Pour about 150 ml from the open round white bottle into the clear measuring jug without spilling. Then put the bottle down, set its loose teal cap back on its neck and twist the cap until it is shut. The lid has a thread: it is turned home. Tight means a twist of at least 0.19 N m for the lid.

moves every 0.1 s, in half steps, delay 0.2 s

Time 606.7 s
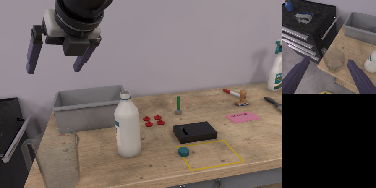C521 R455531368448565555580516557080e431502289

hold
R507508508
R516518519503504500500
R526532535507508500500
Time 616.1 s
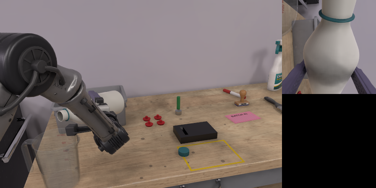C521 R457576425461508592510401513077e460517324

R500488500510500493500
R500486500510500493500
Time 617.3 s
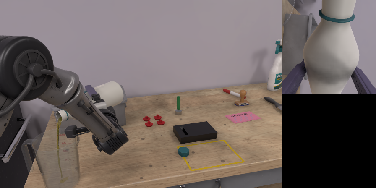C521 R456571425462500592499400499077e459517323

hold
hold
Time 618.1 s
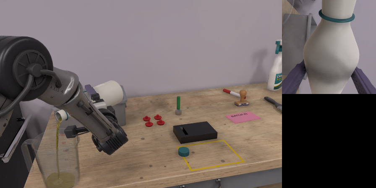C521 R456571425462499592499400499077e459517322

hold
R500496500501500498500
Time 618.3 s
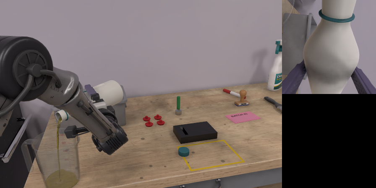C521 R456570425462499592498400498077e459517322

R498496499502500497500
R500496497
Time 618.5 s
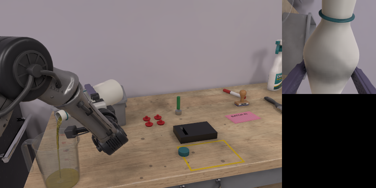C521 R456570425462498592498400497077e459517322

R501496498503500500500
R500496500503500500500
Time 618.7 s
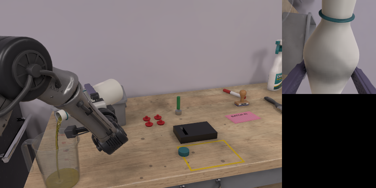C521 R456570425461498592497400496077e459517322

R500496500
R498496499502500497500
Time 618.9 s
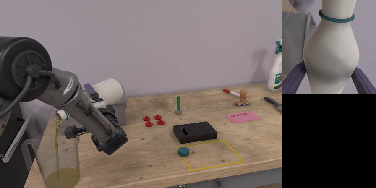C521 R456569424461497592496400495077e459517322

R500496500
R500496500503500500500
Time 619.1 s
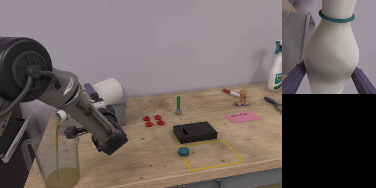C521 R456569424461497592496400495077e459518322

R500496500503500500500
R498496499502500497500
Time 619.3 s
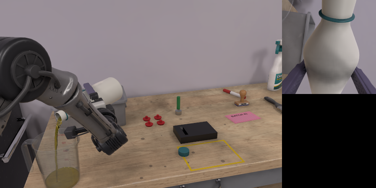C521 R456569424461497592495400494077e459518322

hold
R500498500
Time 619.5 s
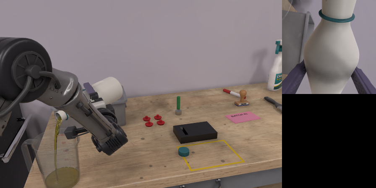C521 R456569424461496592495400493077e459518322

R500498500
hold
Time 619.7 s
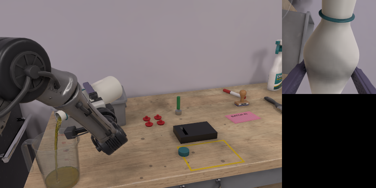C521 R456568424461496592494400493077e458518322

hold
hold
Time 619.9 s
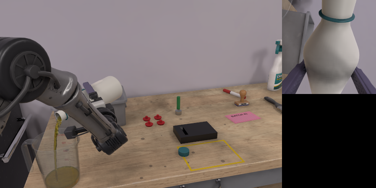C521 R456568424461496592494400493077e458518322

hold
hold
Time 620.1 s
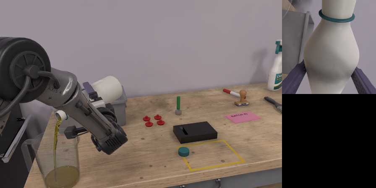C521 R456568424461496592494400493077e458517322

hold
hold
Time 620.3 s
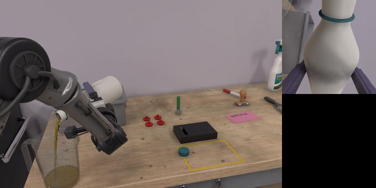C521 R456568424461496592494400493077e458517322

R500502500499500502500
R502504501498500503500
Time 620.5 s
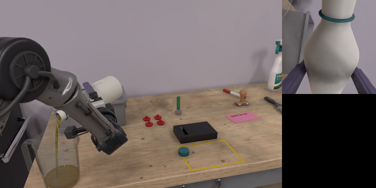C521 R456568424461496592494400493077e458518322

R502508501494500505500
R503514502488500509500
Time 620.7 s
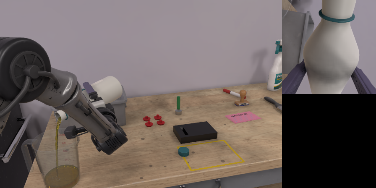C521 R456568424461496592494400493077e458518322

R503520502485500514500
R502524504484500515500
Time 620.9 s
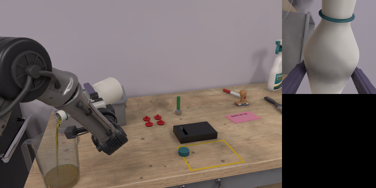C521 R456569424461497592496400495077e459517322

R500526503482500514500
R500526500482500514500
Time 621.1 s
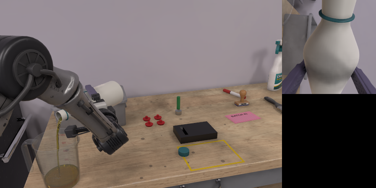C521 R457571425461501592501400501077e459517323

R500526500481500516500
R500524500481500516500
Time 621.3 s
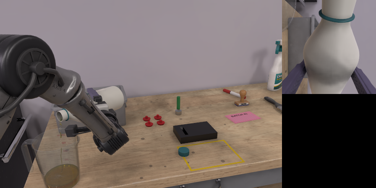C521 R457574425461505592507401508077e459517324

R501520498480500517500
R501518498478500519500
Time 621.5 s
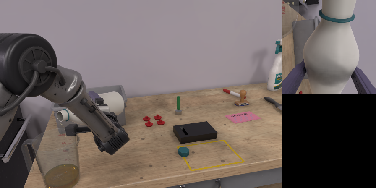C521 R457577425461510592513402516077e460517324

R500516500476500519500
R500514500476500519500
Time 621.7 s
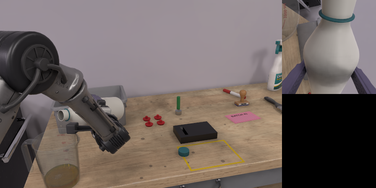C521 R457580425460514591519405523077e460516325

R502518501477500520500
R505522504477502520500
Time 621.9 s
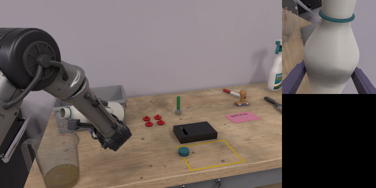C521 R457582425459520589526409532077e461515326

R511518506474500521500
R518510506474500521500
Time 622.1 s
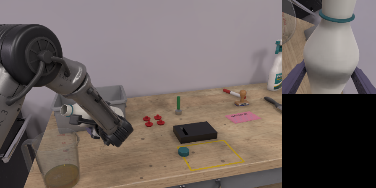C521 R457584425457525587534415541077e462514327

R524500508474500521500
R530492507476500522500
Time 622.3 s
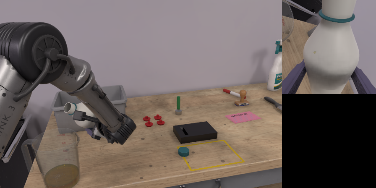C521 R458586425455530584540423549077e463514329

R532490507476500522500
R532492507474502521500
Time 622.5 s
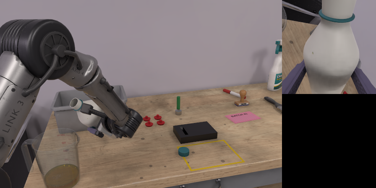C521 R460587426452535581546432557077e465513331

R531494508474500521500
R531498508476500522500
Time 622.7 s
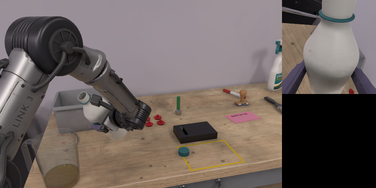C521 R464586427449538577552442563077e468513333

R532500507476500522500
R532504507474502521500
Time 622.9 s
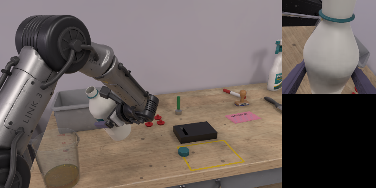C521 R467585428446542573556453568077e470513335

R532514507474502521500
R532524507474500521500
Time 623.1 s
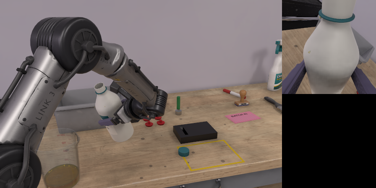C521 R471585429442544569559465572077e474514338

R528536506477500520500
R526544505480500517500
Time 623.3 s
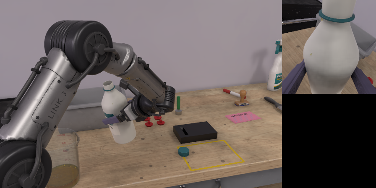C521 R475587429439546564562478575077e477516341

R518538503486500512500
R509528502492502507500
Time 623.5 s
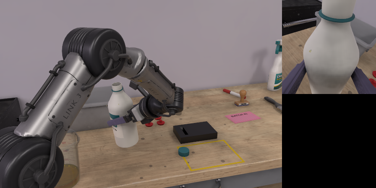C521 R478591430435547560563490577077e482519345

R503520500496502502500
R500512500
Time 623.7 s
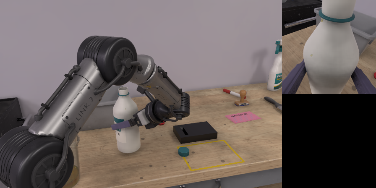C521 R480595430432547557563498577077e486523349

hold
hold
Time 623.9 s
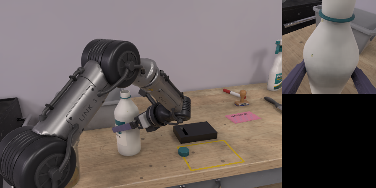C521 R480597430432547557564500577077e486524350

R500500500
hold
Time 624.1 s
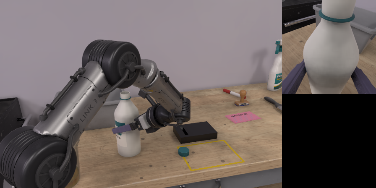C521 R480598430432547557564500577077e487524350

R500500500499500502510
hold
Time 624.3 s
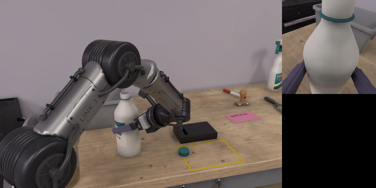C521 R480598430432547557564500577077e487524350

R500498500
R500486500
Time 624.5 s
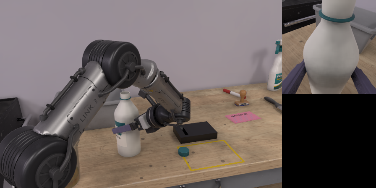C521 R480598430432547556564500577079e487524350

R500468500
R500452500
